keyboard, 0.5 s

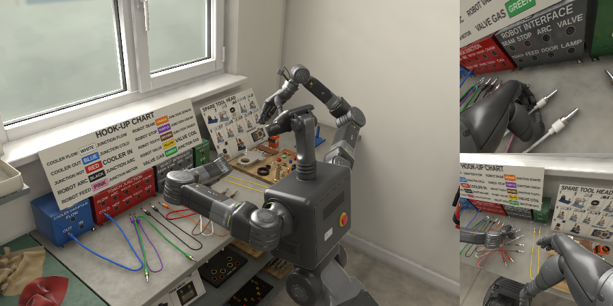R 184 643 1508, -15 79 -60, -70 34 63, 96, tips 15 -12 123, 21 106 124, 4 106 125, -13 107 122, -28 104 102. L -111 978 1431, 3 98 22, 99 0 -15, 8, tips 17 -31 107, 18 -64 108, 6 -43 75, -10 -40 66, -21 -39 59. Base. Camera 974, 1 47 88, 100 -2 0

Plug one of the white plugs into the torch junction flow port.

L> r3 q10 middle 1 0 0
